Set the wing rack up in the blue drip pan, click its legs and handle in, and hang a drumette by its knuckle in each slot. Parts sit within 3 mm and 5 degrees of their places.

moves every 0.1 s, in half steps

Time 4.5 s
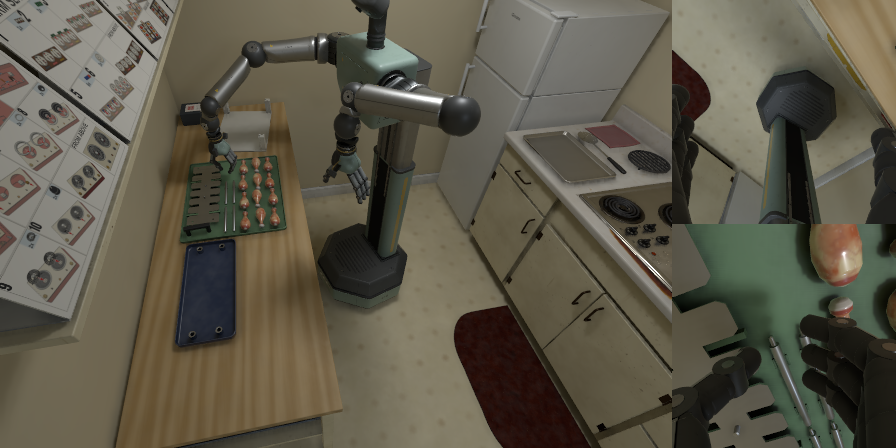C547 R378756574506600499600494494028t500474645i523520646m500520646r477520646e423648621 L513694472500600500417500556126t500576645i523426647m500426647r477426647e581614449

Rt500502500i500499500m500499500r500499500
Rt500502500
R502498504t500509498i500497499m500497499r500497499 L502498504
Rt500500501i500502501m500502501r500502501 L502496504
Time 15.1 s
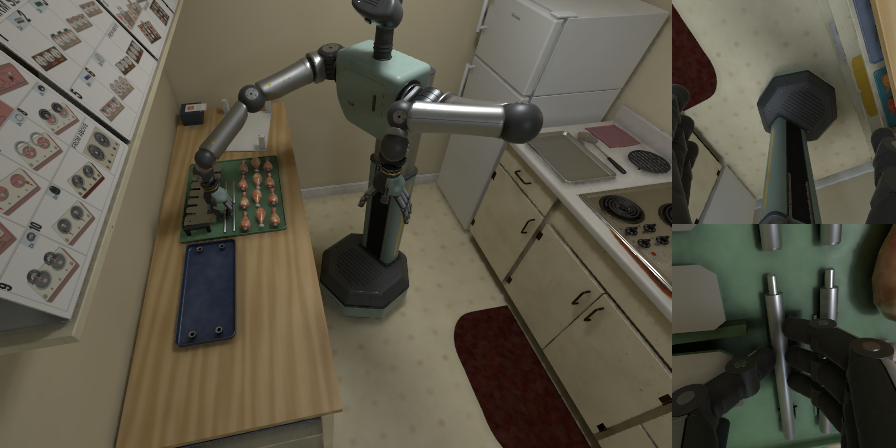C547 R385770514511599503598488518006t500485643i523508645m500508646r477509646e427664559 L543694447500600499406500534126t500576645i523426647m500426647r477426647e615614441

hold
R501506505
hold
hold
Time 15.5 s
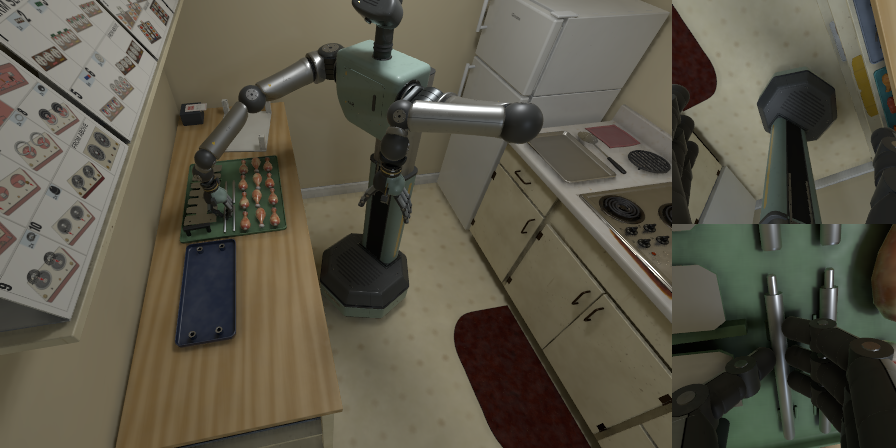C547 R386770514511599502598488518006t500485643i523508645m500508646r477509646e427664559 L543694447500600499406500534126t500576645i523426647m500426647r477426647e615614441

Rt500501500
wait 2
Rt500496500i500502500m500502500r500502500
Rt500497499
hold
Rt500496500i500502500m500502500r500502500
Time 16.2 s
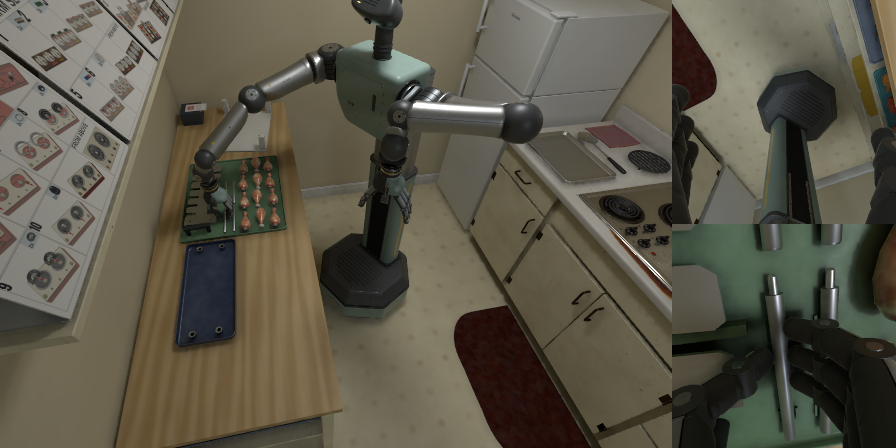C547 R385770514511599503598488518010t500483643i523509645m500510646r477511646e427664559 L543694447500600499406500534126t500576645i523426647m500426647r477426647e615614441

Rt500495501i500503500m500502500r500502500
Rm500503500r500502500
Rt500497502i500504502m500501500r500501500
Rt500495503i500505502
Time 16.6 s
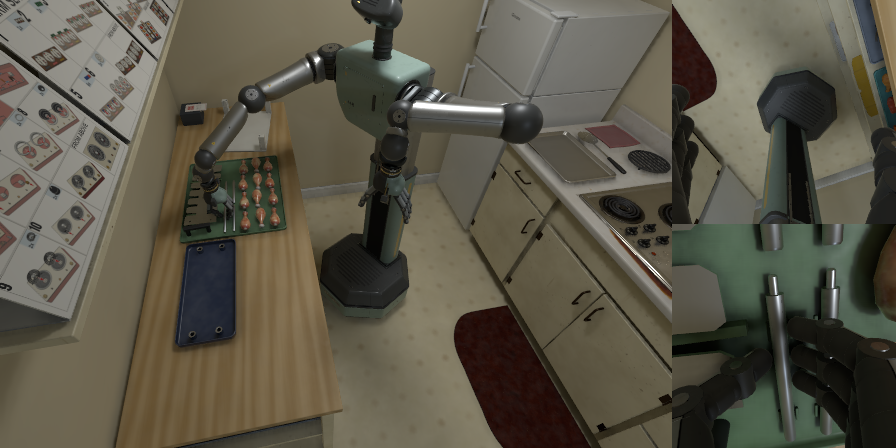C547 R385771514511599502598489518013t500482642i523513646m500513646r477512646e427664559 L543694447500600499406500534126t500576645i523426647m500426647r477426647e615614441

Rt500494503i500502501m500499500r500499500
Rt500492503
Rt500490503i500499500
hold
Rt500488503
R501502505499500502500t500487503
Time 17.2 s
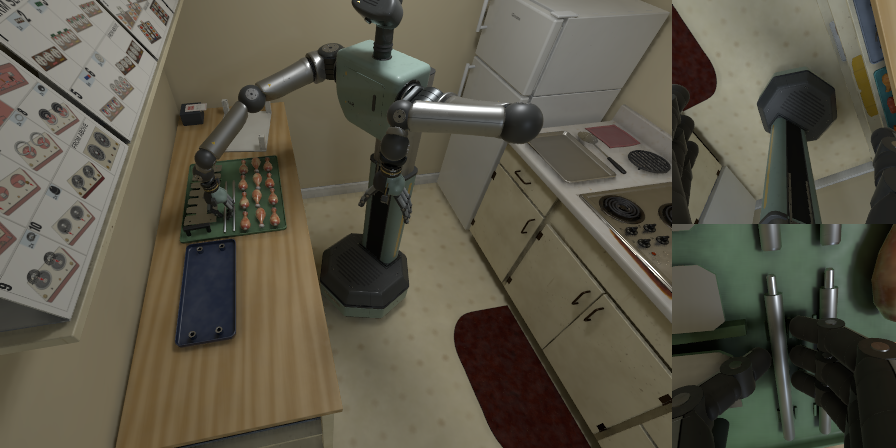C547 R386770514511599502598489518013t500481643i523513646m500512646r477512646e427664559 L544694447500600499406500534126t500576645i523426647m500426647r477426647e615614441

R501498505499500506500t500486503
R500496504498500508500
R501496503498500508500t500491502
R501500503497500505500t500499500
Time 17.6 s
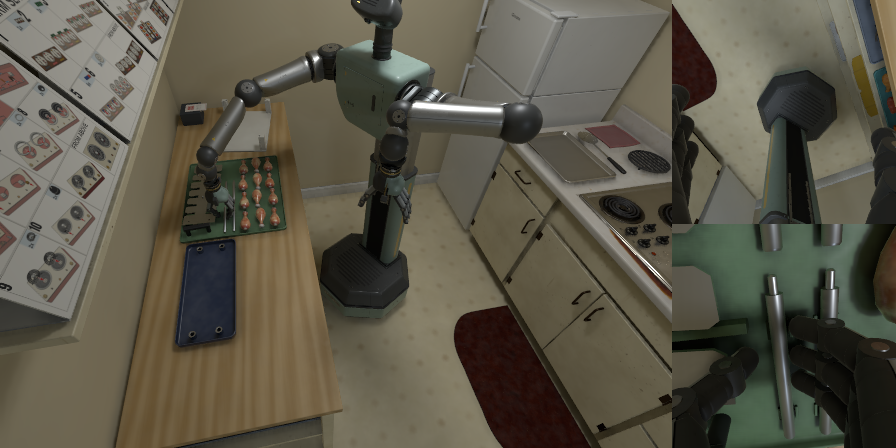C547 R386770514505600501598495518023t500472645i523513646m500512646r477512646e424661564 L543694447500600499406501534126t500576645i523426647m500426647r477426647e615614441

R499502502t500507499
R499502502t500514497
Rt500518495
Rt500517494
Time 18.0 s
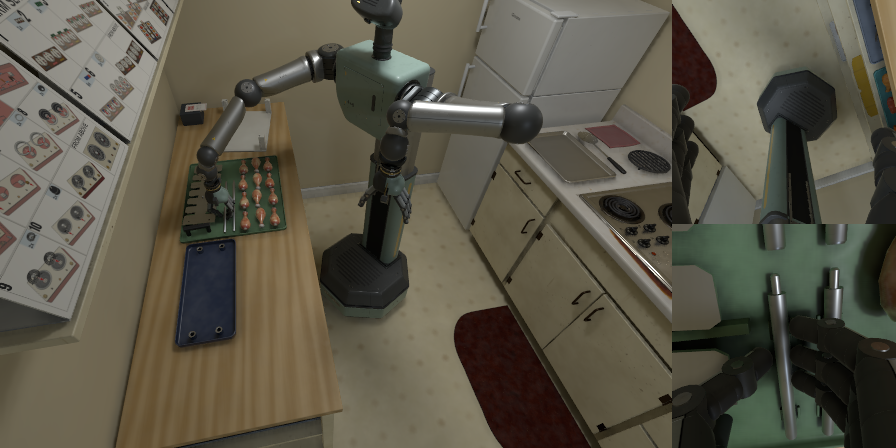C547 R385771514505600501598495518009t500485642i523513646m500512646r477512646e423661565 L543694447500600499406501534126t500576645i523426647m500426647r477426647e615614441

R502500504t500502499
Rt500493502i500490497m500490497r500491497
Rt500483504i500488495m500487494r500487494
Rt500479504i500488494m500489495
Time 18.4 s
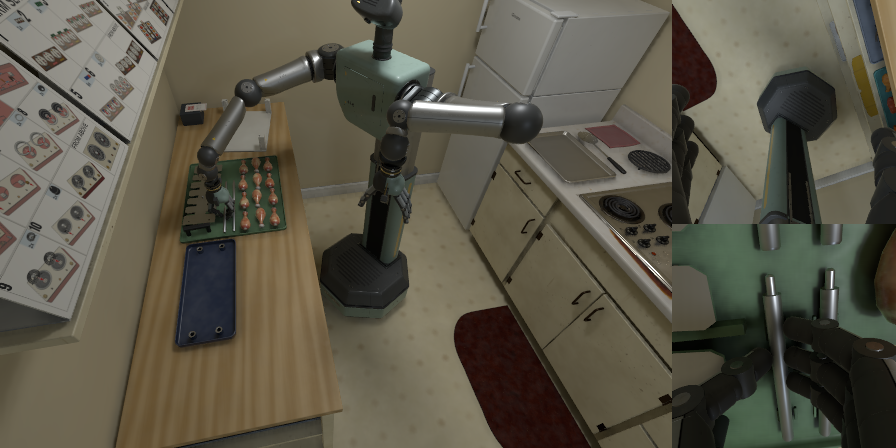C547 R386771514505600501598495519009t500480643i523508644m500506644r477506644e423661565 L543694447500600499406500534126t500576645i523426647m500426647r477426647e615614441

Rt500480503i500488494m500493497r500493497
Rt500489502i500488493m500498499r500498499
Rt500504500i500489494m500501501r500501501
Rt500515497i500490494
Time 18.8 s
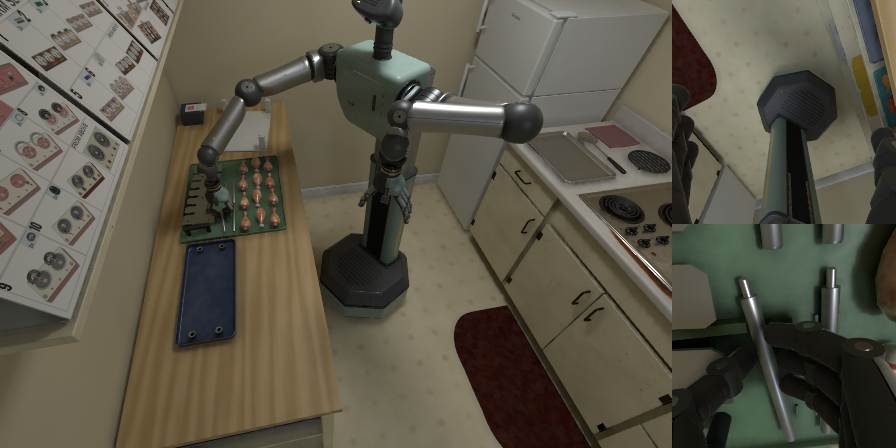C547 R385770514505600501598495518014t500471645i523495637m500503642r477503642e423661565 L543694447500600499406500534126t500576645i523426647m500426647r477426647e615614441

Rt500514498i500499501m500497499r500497499
Rt500511498i500505504
Ri500508505
Ri500510506r500496498
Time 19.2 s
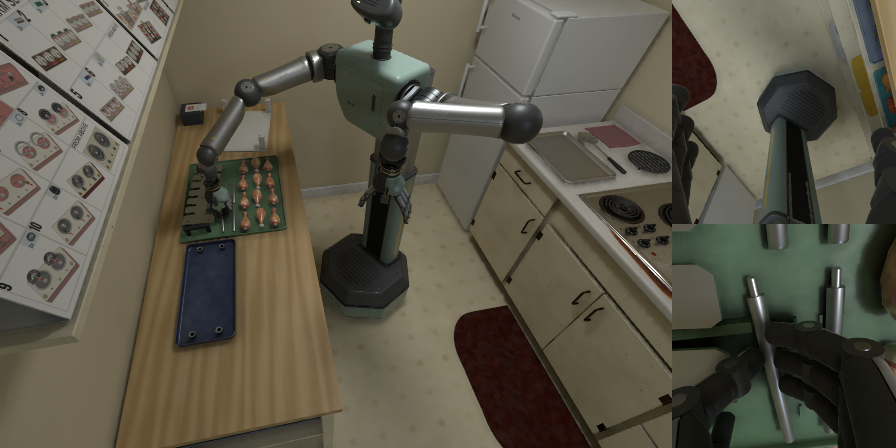C547 R385770514504600501598496518006t500477644i523499640m500500641r477502642e423661565 L543694447500600499406501534126t500576645i523426647m500426647r477426647e615614441

Ri500510505
Ri500501501m500497498
R506502506501500498500t500499500i500507504m500510505r500510505
R503504506503500495500i500503504
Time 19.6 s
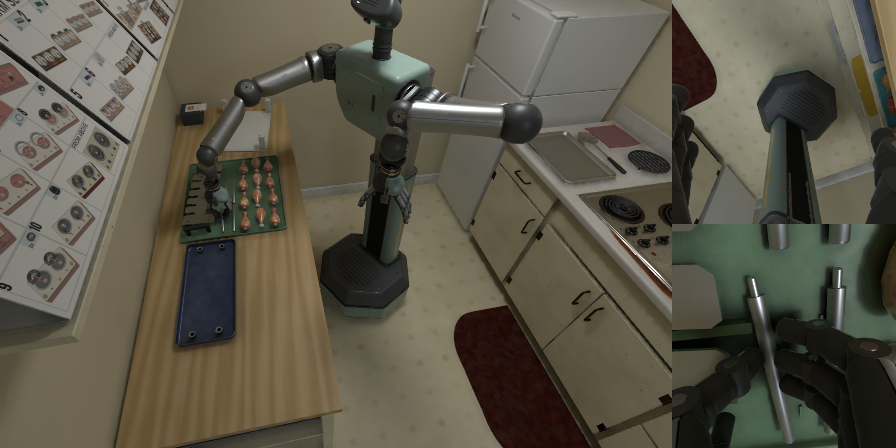C547 R385770514505600501598495519010t500476644i523506644m500503643r477505644e423661565 L543694447500600499406501534126t500576645i523426647m500426647r477426647e615614441

R501504505503500490500i500502503
R501506505502500489500i500498501
R501506505502500492500i500501500r500501500e532534461
R504506505501500494500t500503500i500500499m500499500r500498500e527528469
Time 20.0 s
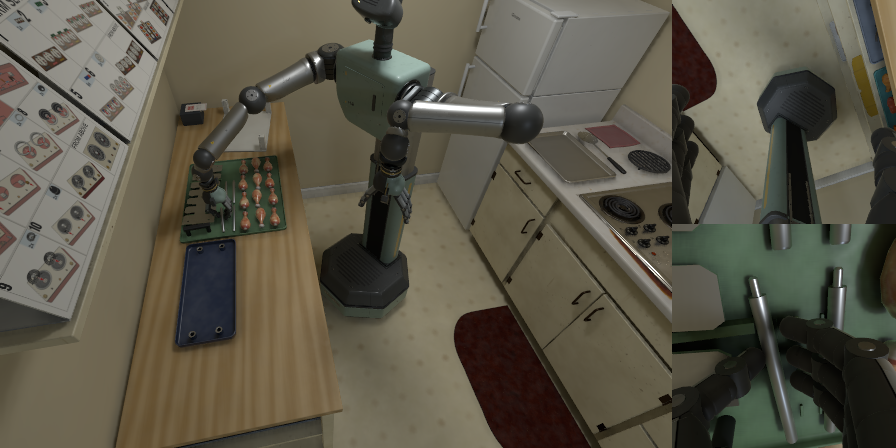C547 R384770514510599502598489518015t500477644i523507646m500509646r477511646e428665559 L544694447500600499406500534126t500576645i523426647m500426647r477426647e615614441

Ri500499499m500498499r500497499e513514485
R508506507t500503500
Rm500498500
R510506506m500499500
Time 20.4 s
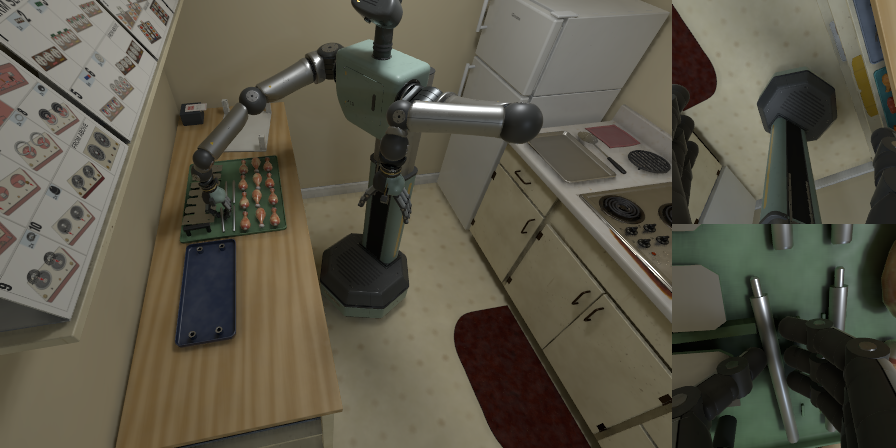C547 R384770514511599502598489518012t500478644i523506645m500507646r477508646e428665558 L543694447500600499406501534126t500576645i523426647m500426647r477426647e615614441

Rr500499500
Rt500503500
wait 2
R510502506
R510496506i500499500m500499500
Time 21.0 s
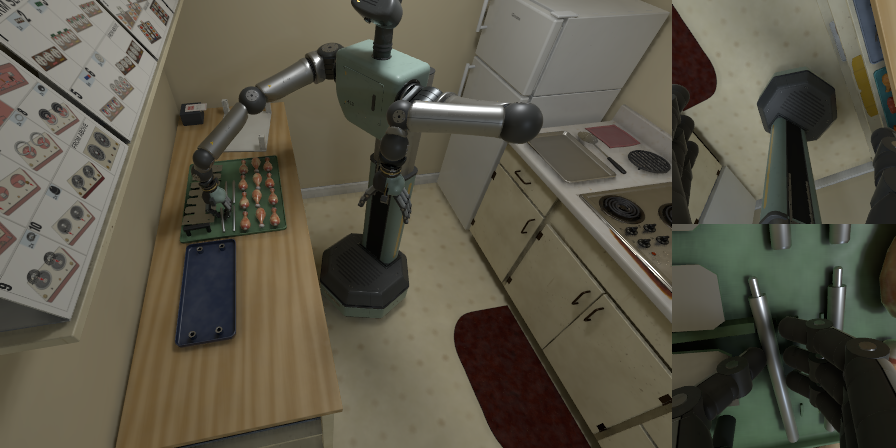C547 R384770514511599502598489518012t500478644i523506645m500507646r477507646e428665559 L543694447500600499406501534126t500576645i523426647m500426647r477426647e615614441

R508480507
R506462506t500504499r500499500
R504444505i500499500m500499500 L502498504
R502438504t500503499i500498500m500498500r500498500
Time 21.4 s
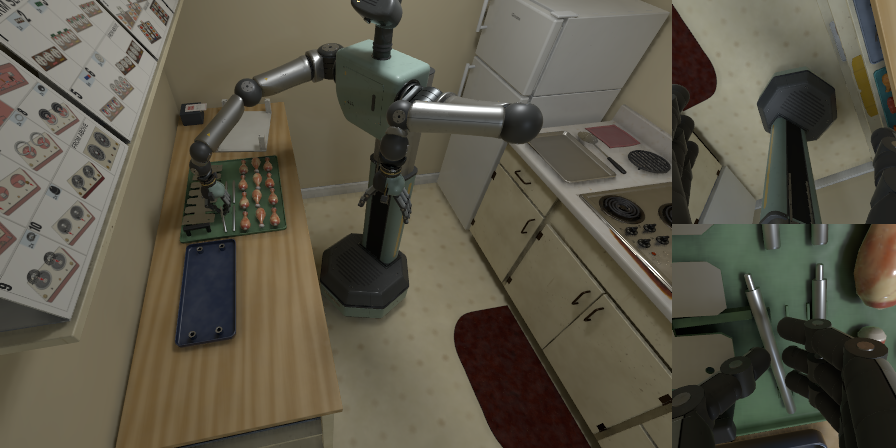C547 R385761514511599502598488518007t500481643i523505645m500506646r477507646e425659562 L543694447500600499406500534126t500576645i523426647m500426647r477426647e615614441

R502450504t500498501i500501501m500501501r500501501
R501466505t500501501i500500501m500498501r500498501
R502484504t500502502i500500501
Rt500503501
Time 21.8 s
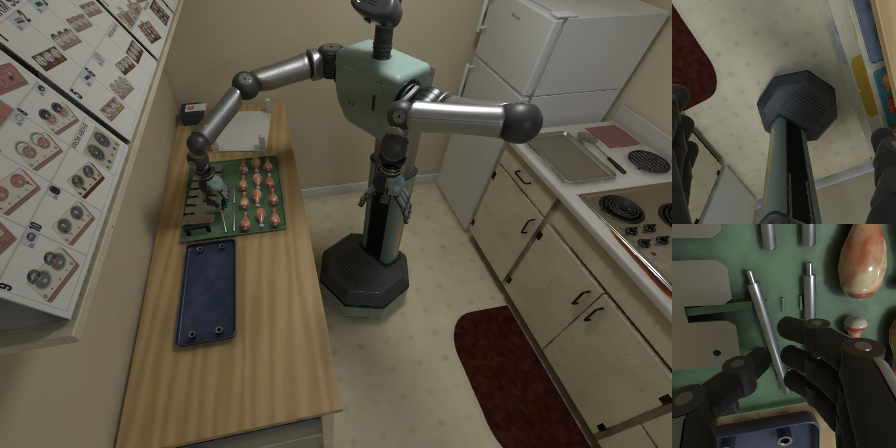C547 R385756514512599502598488518005t500482645i523505646m500505647r477505647e423654565 L543694447500600499406501534126t500576645i523426647m500426647r477426647e615614441

Rt500504500
R501498503t500505500r500499500
Rt500505500
Rt500505500
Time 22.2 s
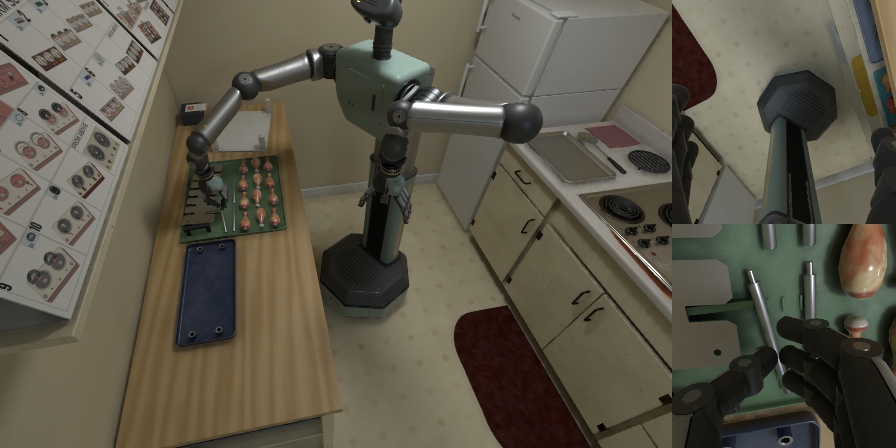C547 R385755514512599502598488518000t500487645i523504647m500504647r477504647e423654564 L543694447500600499406501534126t500576645i523426647m500426647r477426647e615614441

Rt500494500i500503500m500503500r500503500
Rt500495500
Rm500503500
Rt500494500i500503500m500503500r500503500
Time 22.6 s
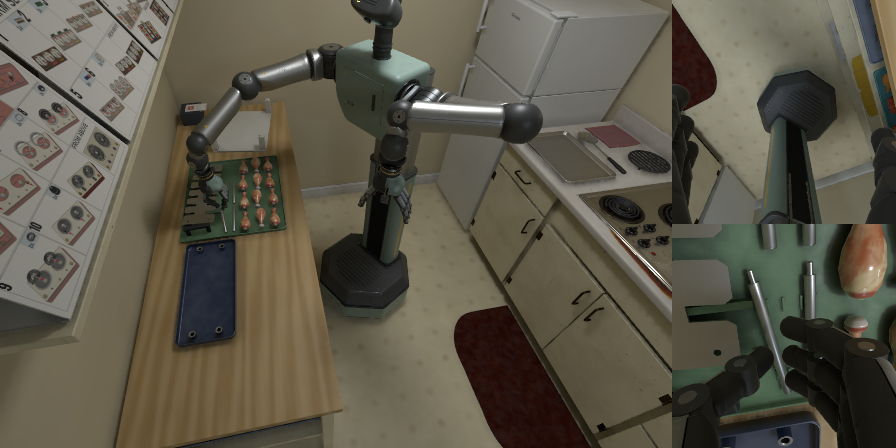C547 R385755514512599502598488518006t500483645i523507647m500507647r477507647e423654564 L543694447500600499406501534126t500576645i523426647m500426647r477426647e615614441

Rt500494500i500503500m500503500r500503500
Rm500503500r500503500
Ri500503500m500503500r500503500
Ri500504500m500504500r500503500
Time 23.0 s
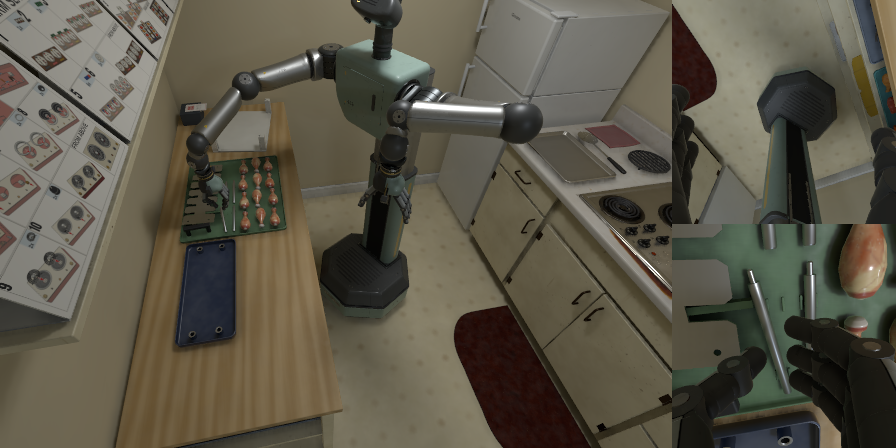C547 R385755514512599502598488518015t500478645i523510646m500510646r477510647e423654564 L543694447500600499406501534126t500576645i523426647m500426647r477426647e615614441

Rr500503500
hold
hold
hold
R503508499500494504500t500503500i500505500m500505500r500506500
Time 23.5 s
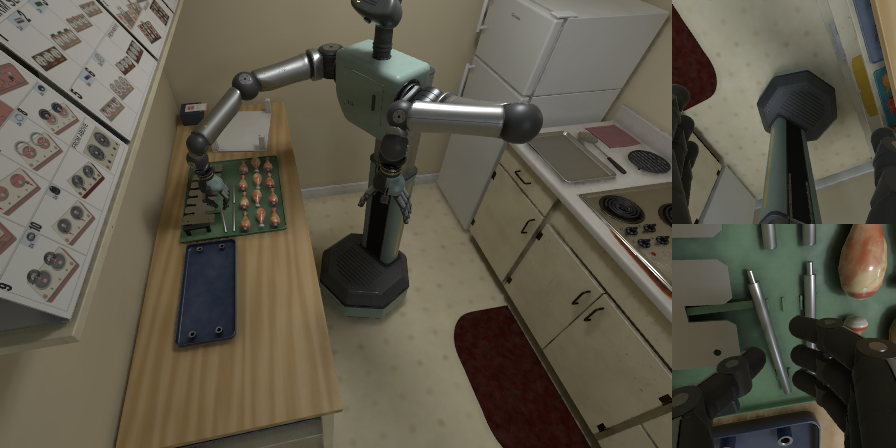C547 R385755514512599502598488518018t500477645i523513647m500513647r477513647e423654564 L543694447500600499406501534126t500576645i523426647m500426647r477426647e615614441

R502520492498490508500
R502536485495482513500
R500548479495478518500r500502500
R502550485497484514500m500501500
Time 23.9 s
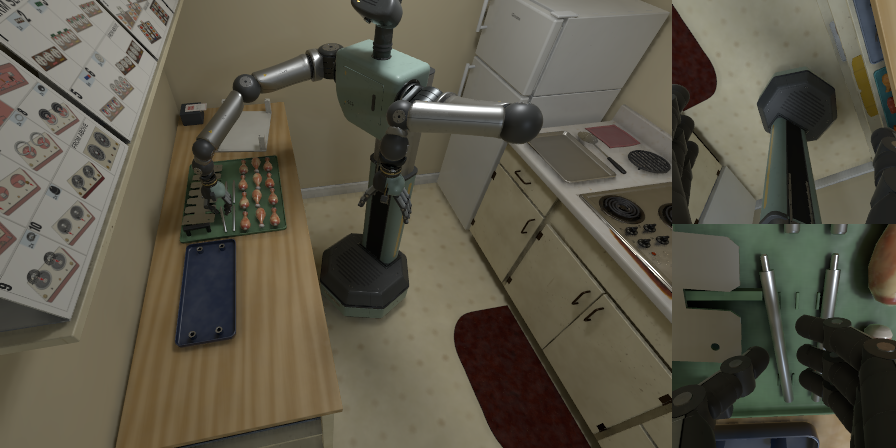C547 R385763511503600501595497530020t500480645i523517647m500517647r477518647e423657564 L543694447500600499406501534126t500576645i523426647m500426647r477426647e615614441

R500540493498492508500
R500528500498496503500
R501518503
hold
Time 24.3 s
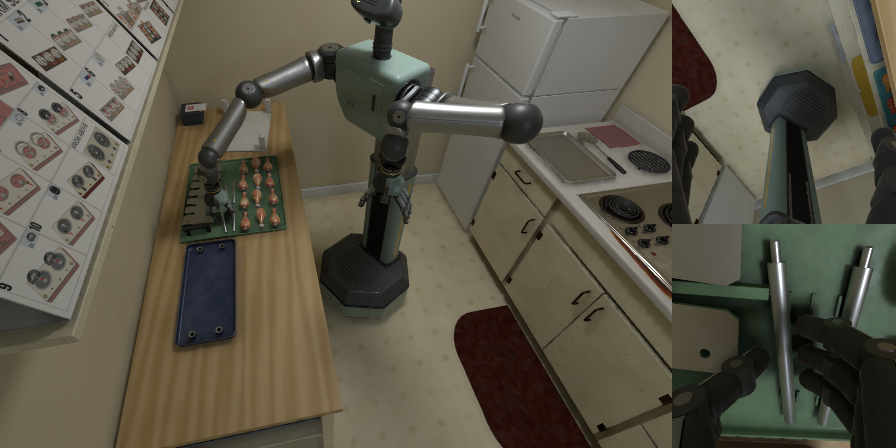C547 R384770509499600500594501534020t500480645i523518647m500518647r477518647e425661562 L543694447500600499406501534126t500576645i523426647m500426647r477426647e615614441

hold
hold
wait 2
R503498502
hold
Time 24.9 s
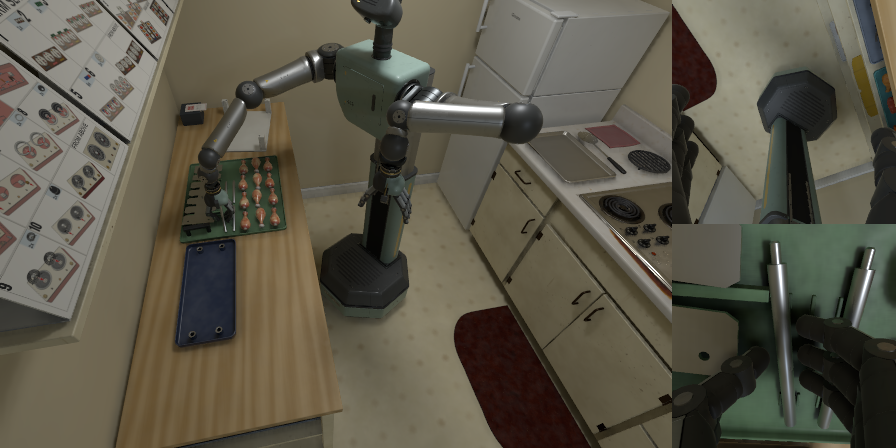C547 R384770509499600500594501534020t500480645i523518647m500518647r477518647e425661562 L543694447500600499406500534126t500576645i523426647m500426647r477426647e615614441

hold
R501498503
hold
Rt500502500i500498500m500498500r500498500
Rt500505500i500495500m500495500r500495500
hold
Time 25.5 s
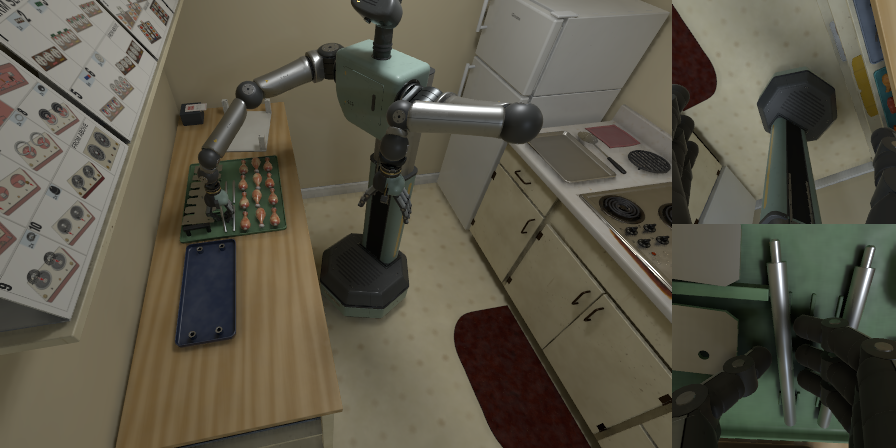C547 R384770509499600500594501534015t500483645i523515647m500515647r477516647e425661562 L543694447500600499406501534126t500576645i523426647m500426647r477426647e615614441

Rt500505500i500495500m500495500r500495500
Rt500505500i500495500m500495500r500495500
Rt500505500i500495500m500495500r500495500
Rt500502500i500500499m500500499r500495500
